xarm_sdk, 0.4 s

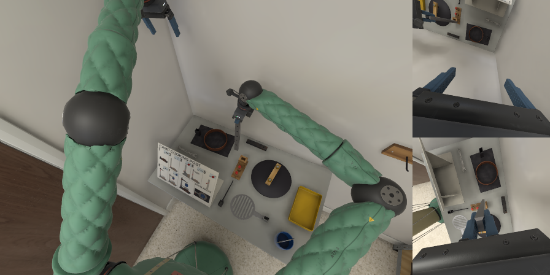R 819 -118 476, 5 20 -98, 97 -25 0, 16. L 950 211 812, 15 -12 -98, 19 98 -9, 110. Base. Camera 292 -180 1222, 46 22 -86, 25 -96 -11
right.set_servo_cartesian([818.8, -117.8, 475.8, -179.9, -11.6, 75.5])
right.set_gripper_position(121)
left.set_servo_cartesian([950.2, 210.9, 812.1, -174.7, 9.5, 169.9])
left.set_gripper_position(850)
base.move(0.0, 0.0, 0.0)

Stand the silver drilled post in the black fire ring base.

right.set_servo_cartesian([864.7, -13.2, 457.7, -179.8, -11.7, 76.8])
right.set_gripper_position(0)
left.set_servo_cartesian([950.5, 211.8, 811.8, -174.7, 9.5, 169.9])
